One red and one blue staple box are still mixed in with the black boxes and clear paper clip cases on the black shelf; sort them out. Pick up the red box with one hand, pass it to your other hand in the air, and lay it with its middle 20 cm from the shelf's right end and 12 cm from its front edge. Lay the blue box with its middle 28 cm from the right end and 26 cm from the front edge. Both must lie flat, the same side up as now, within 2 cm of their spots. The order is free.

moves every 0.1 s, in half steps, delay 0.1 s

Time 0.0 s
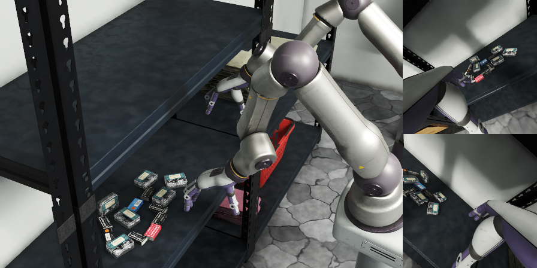C535 R525756647500600500405500533105t516488636i528615637m505616638r482616634 L513762539501600500595499467105t517512636i528385637m506384638r482384634

hold
Lm500501500
Lm500519500r501510502
Lm500542495r504541499
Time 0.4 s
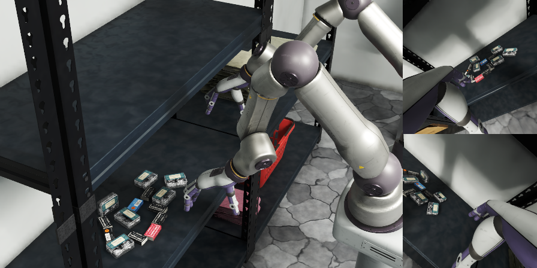C535 R525756647500600500405500533105t516488636i528615637m506616638r482616634 L513762539501600500595499467105t517512636i528385637m505385638r482384634

Lm500563476r506569479
Li500501500m500557461r505567459
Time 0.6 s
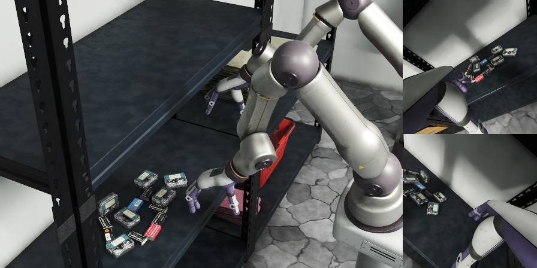C535 R525756647500600500405500533105t516488636i528615637m506616638r482616634 L513762539501600500595499467094t517512636i528385637m506417636r485413635

Lm500534468r503539464
hold
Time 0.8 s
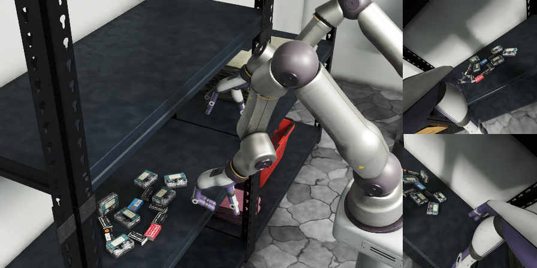C535 R525756647500600500405500533105t516488636i528615637m506616638r482616634 L513762539501600500595499467074t517512636i528386637m506457608r489461606

Lm500503495r500505490
Lr500503492
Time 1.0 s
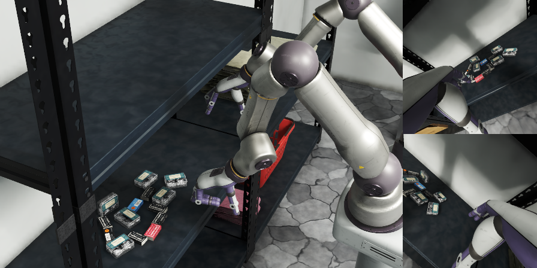C535 R525755647500600500405500533105t516488636i528615637m506616638r482616634 L513762539501600500595499467071t517512636i528386637m505463600r489467596

Rm500498500
Rm500480500r501490502
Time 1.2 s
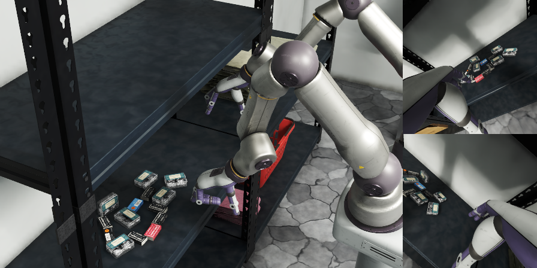C535 R525755647500600500405500533105t516488636i528615637m505616638r482616634 L513762539501600500595499467071t517512636i528386637m506463599r489469590

Rm500458495r504459498 Lr500500499
Rm500437476r506432479
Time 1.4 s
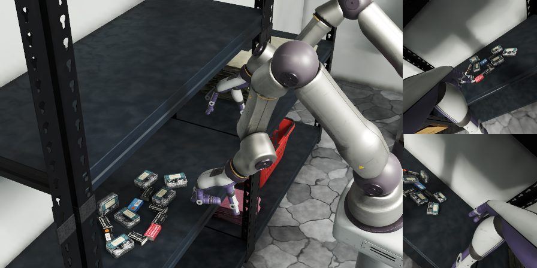C535 R525755647500600500405500533104t516488636i528615637m505602638r483609635 L513762539501600500595499467071t517512636i528386637m506463599r489470589

Rm500443461r505434459
Rr503462465
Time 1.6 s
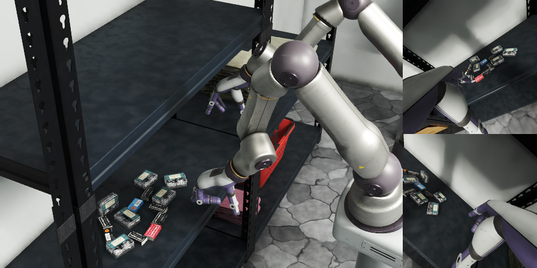C535 R525755647500600500405500533082t516488636i528615637m505558624r487558624 L513762539501600500595499467071t517512636i528386637m506463599r489469589

Rm500488483r501484476
Rr500495488
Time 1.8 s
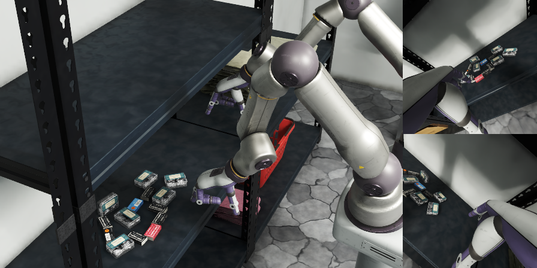C535 R525755647500600500405500533072t517488636i528615637m506538601r489535598 L513762539501600500595499467071t517512636i528386637m506463599r489469589

Ri500499500r500497493 Li500501500
Rt500506501i499494501 L494502503502500500500t500494501i499509501
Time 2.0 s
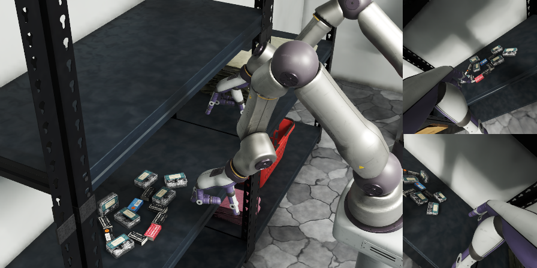C535 R525755647500600500405500533071t517488636i528615637m506537599r489532592 L513762539501600500595499467071t517512636i528386637m506463599r489469589

Rt500511501i499489501 L483506510504498500500t500489501i499514501
Rt500513501i499487501 L466512518506496499500t500487501i499514501
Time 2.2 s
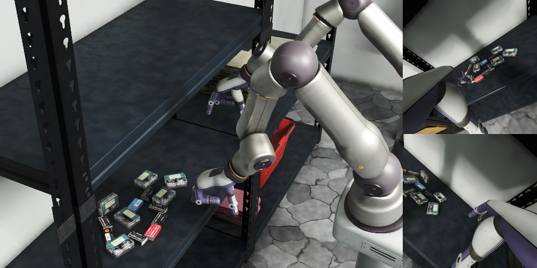C535 R525755647500600500405500533065t517492637i528610638m506537599r489531589 L512763539501600501595500468064t517509637i528392638m505463599r489469589

Rt500512500i499489500 L448520525510496499500t500488500i499512500
Rt500511500i499490500 L433528533514494497500t500489500i499511500
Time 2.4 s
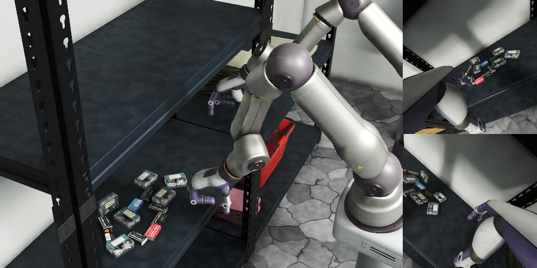C535 R525755647500600500405500533052t517500637i527602639m505537599r489531589 L508764542501600504595500469051t517500637i527401639m505463599r489469589

Rt500511500i499490500 L419534538518492496500t500489500i499510500
Rt500512500i499490500 L415540537518492496500t500489500i499511500
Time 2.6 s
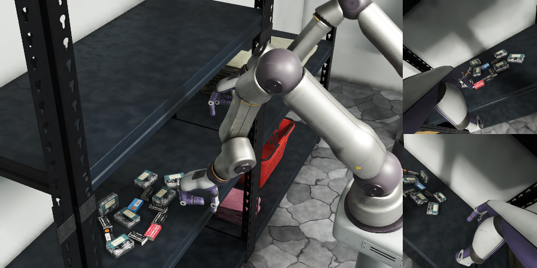C535 R525755647500600500405500533042t517507637i527595639m506537599r489531589 L500768546503599510596500472040t517493637i526409638m505463599r489469589

Rt500510500i499490500 L415546533518492494500t500490500i500505500
Rt500502500i500497500m500500499r500500499 L414552527518490494500t500491500i500506500
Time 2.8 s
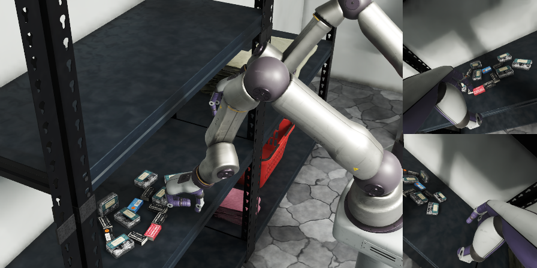C535 R525755647500600500405500533031t517515637i526589639m506537599r489531589 L491773550505599516597500474030t517486637i526415639m506463599r489469589

Rt501514498i499485497m500498496r500499496 L414556523516490494500t500497500i499507499m500501499r500500499
Rt500502500i500496500m500500499r500500499 L419560518514490495500t501486498i499520496m500502495r500501496
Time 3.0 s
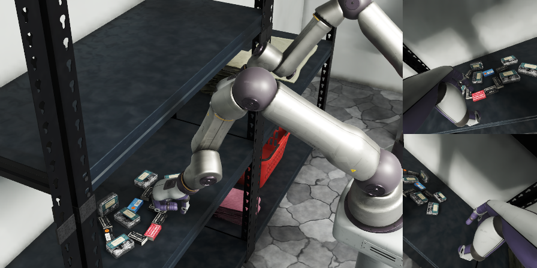C535 R525755647500600500405500533027t517517637i526585639m505537598r489531588 L482779554507597523598498478023t517481637i525418639m506463599r489469588

Ri500497500m500500501r500500501 L431564513510490495500t500498500i500500499m500500501r500499500
Rt499497501i500504501m500501502 L448562507508492495500i501494501m500499502r500500501
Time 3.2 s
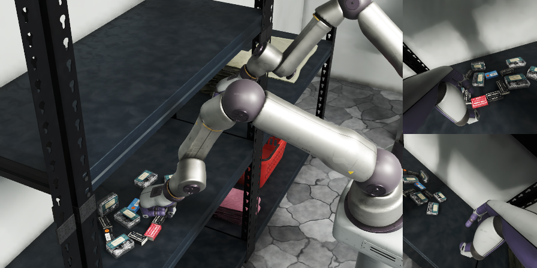C535 R525755647500600500405500533019t517522637i525579638m505536597r489530587 L473785556509596527598496481011t517475636i524429636m505465596r489470586

L464556504506494497500
L480544502504496500500
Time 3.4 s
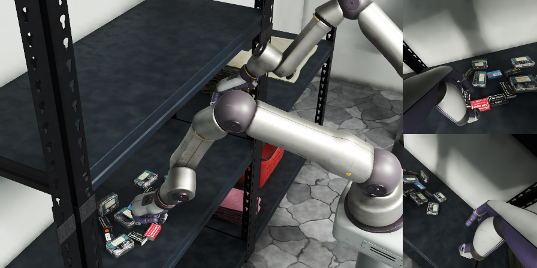C535 R525755647500600500405500533022t517520637i525581638m506536598r489530588 L468792556510595530598495484018t517477637i525421638m506464599r489469588

L492530501
L498514500
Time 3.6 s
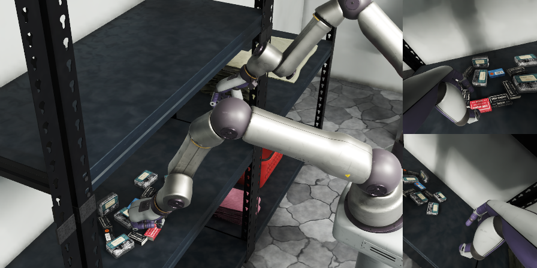C535 R525755647500600500405500533022t516520637i525582638m505536598r489530588 L466797557510594531599494485020t517478637i525420638m505464599r489470588

hold
hold
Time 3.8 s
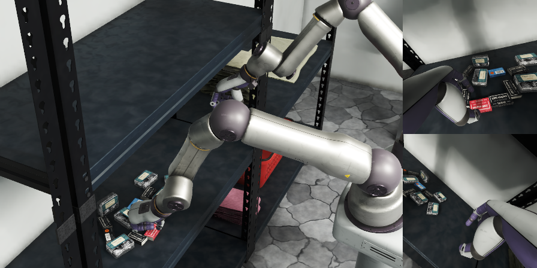C535 R525755647500600500405500533022t516520637i525582638m505536598r489530588 L466798557510594531599495485020t517478637i525420638m506464599r489470588

hold
L502502500
L504506502
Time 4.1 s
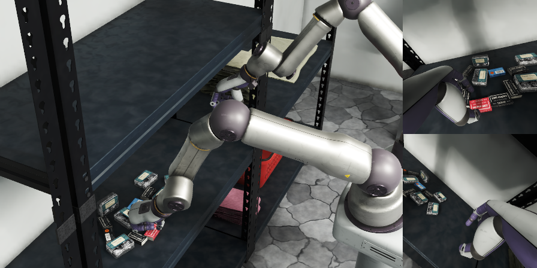C535 R525755647500600500405500533022t516520637i525582638m505536598r489530588 L466798557510594531599495485020t517478637i525420638m505464599r489470588

L504510502
L502510502
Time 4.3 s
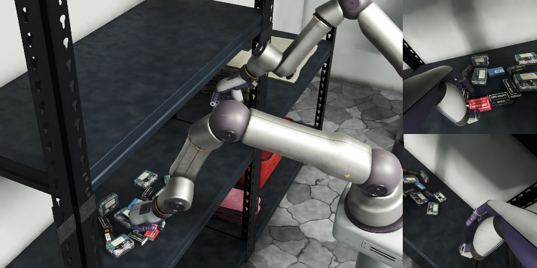C535 R525755647500600500405500533022t516520637i525582638m506536598r489530588 L467799557510594531599495485020t517478637i525420638m506464599r489470588

L502510500
L500510500
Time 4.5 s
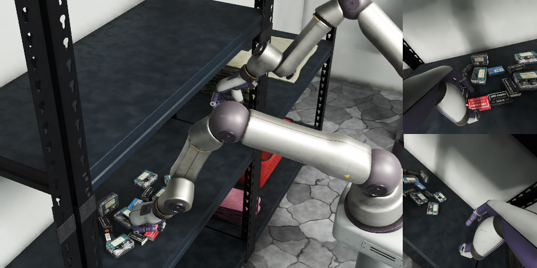C535 R525755647500600500405500533022t516520637i525582638m506536598r489530588 L467800557510594531599495485020t517478637i525420638m505464599r489470588

L500512500
L500512500
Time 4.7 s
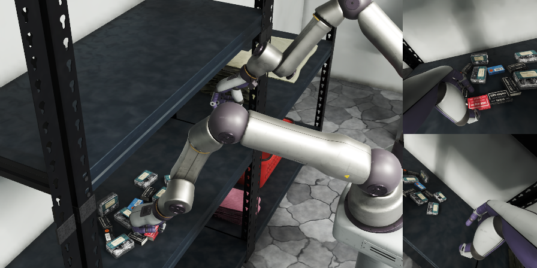C535 R525755647500600500405500533022t516520637i525582638m505536598r489530588 L467801557510594531599495485020t517478637i525420638m506464599r489470588

L500510498
L500510500
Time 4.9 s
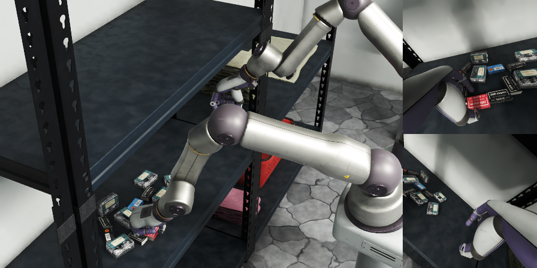C535 R525755647500600500405500533022t516520637i525582638m505536598r489530588 L467802557510594531599495485020t517478637i525420638m505464599r489470588

L500510500
L500510500
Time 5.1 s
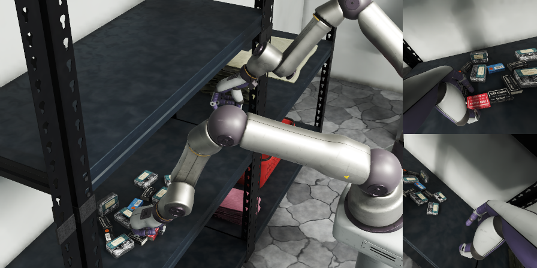C535 R525755647500600500405500533022t516520637i525582638m505536598r489530588 L467803557510594531599495485020t517478637i525420638m506464599r489470588

L500510500
L500512500
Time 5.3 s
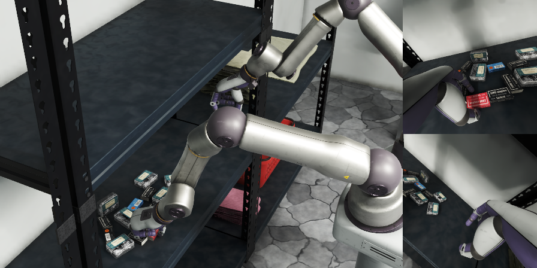C535 R525755647500600500405500533022t516520637i525582638m506536598r489530588 L467804557510594531599495485020t517478637i525420638m505464599r489470588

L500512500
L500510500
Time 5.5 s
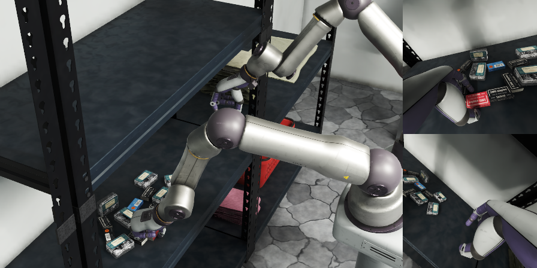C535 R525755647500600500405500533022t516520637i525582638m505536598r489530588 L467805557510594531599495485020t517479637i525420638m505464599r489470588

L502500500
hold
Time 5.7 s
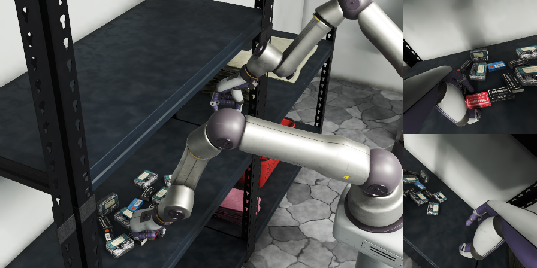C535 R525755647500600500405500533022t516520637i525582638m505536598r489530588 L467806557510594531599495485021t517479637i525419638m506464599r489470588

hold
hold
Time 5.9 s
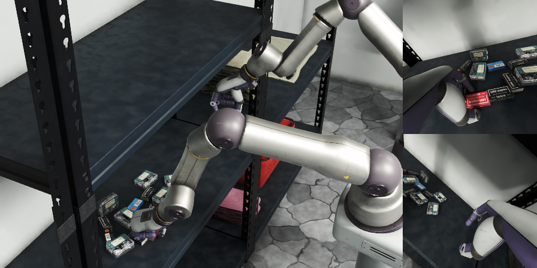C535 R525755647500600500405500533022t516520637i525582638m505536598r489530588 L467805557510594531599495485020t517479637i525419638m505464599r489470588

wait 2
Lt500494500i500505500
hold
Lt500494500i500505500
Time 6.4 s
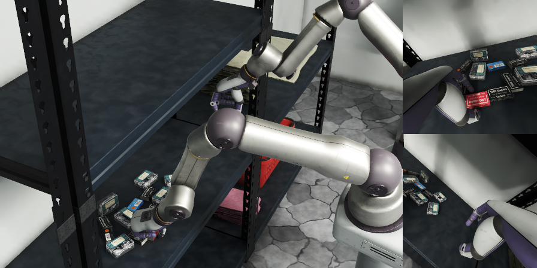C535 R525755647500600500405500533022t516520637i525582638m505536598r489530588 L467805557510594531599495485020t517479637i525420638m506464599r489470588

Lt499494500i499505500
Li499505500
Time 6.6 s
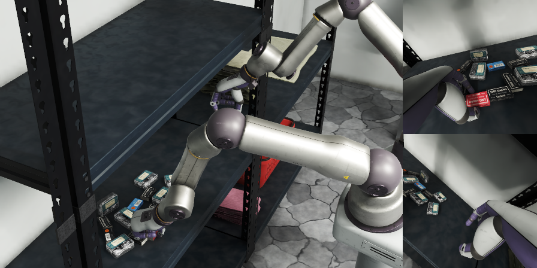C535 R525755647500600500405500533022t516520637i525582638m506536598r489530588 L467805557510594531599495485013t517474637i525424638m506464599r489470588

Lt499494500i499505500
Lt500497499i500503499m500500499
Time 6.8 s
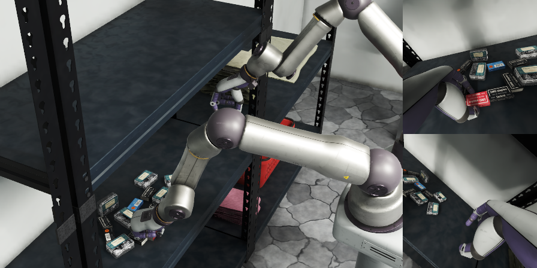C535 R525755647500600500405500533022t516520637i525582638m505536598r489530588 L467805557510594531599495485010t517472637i524427638m506464599r489470588

Lt500493498i500506498m500501497r500500498
Lt500489497i499510497m500502495r500502495
Lt500490498i499509498m500502495
